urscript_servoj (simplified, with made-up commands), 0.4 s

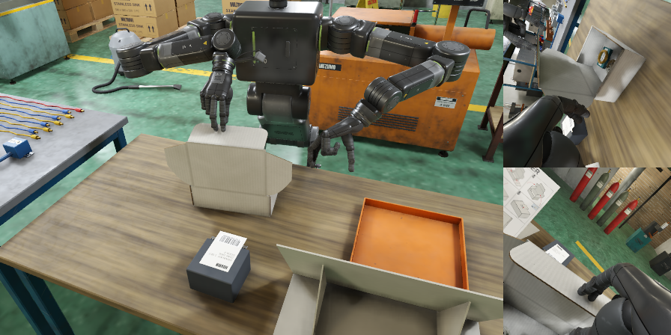R joints 87 34 -77 130 46 -101 86, 427 -73 269, 18 0 -98, 98 1 18, 47, tips 14 16 127, 27 77 130, 6 78 128, -10 42 62, -22 40 57. L joints 75 72 -78 114 100 -45 -65, 453 242 183, 47 0 -88, -1 100 -1, 88, tips 15 5 125, 24 -99 126, 7 -98 125, -10 -40 66, -22 -39 59. Torso joints 305. Base. Camera 1300 259 778, -78 -23 -59, -25 97 -4
right: servoj([1.5249, 0.5855, -1.3479, 2.2675, 0.7966, -1.7671, 1.5041])
right: rq_move(129)
right: set_thumb([0.014, 0.016, 0.127])
right: set_index([0.027, 0.077, 0.130])
right: set_middle([0.006, 0.078, 0.128])
right: set_ring([-0.010, 0.042, 0.062])
right: set_little([-0.022, 0.040, 0.057])
left: servoj([1.3087, 1.2651, -1.3660, 1.9901, 1.7497, -0.7851, -1.1320])
left: rq_move(21)
left: set_thumb([0.015, 0.005, 0.125])
left: set_index([0.024, -0.099, 0.126])
left: set_middle([0.007, -0.098, 0.125])
left: set_ring([-0.010, -0.040, 0.066])
left: set_little([-0.022, -0.039, 0.059])
set_torso([0.305])
set_base([0.000, 0.000, 0.0000])

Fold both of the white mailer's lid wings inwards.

right: servoj([1.6692, 0.6306, -1.3121, 2.2872, 0.9716, -1.7488, 1.4522])
right: rq_move(19)
right: set_thumb([0.015, -0.005, 0.125])
right: set_index([0.024, 0.102, 0.125])
right: set_middle([0.006, 0.100, 0.124])
right: set_ring([-0.010, 0.042, 0.065])
right: set_little([-0.021, 0.040, 0.059])
left: servoj([1.2852, 1.0751, -1.3879, 1.7979, 1.7055, -0.7606, -1.1484])
left: rq_move(20)
left: set_ring([-0.010, -0.040, 0.065])
left: set_little([-0.021, -0.040, 0.059])
set_torso([0.309])
set_base([0.000, 0.000, 0.0001])
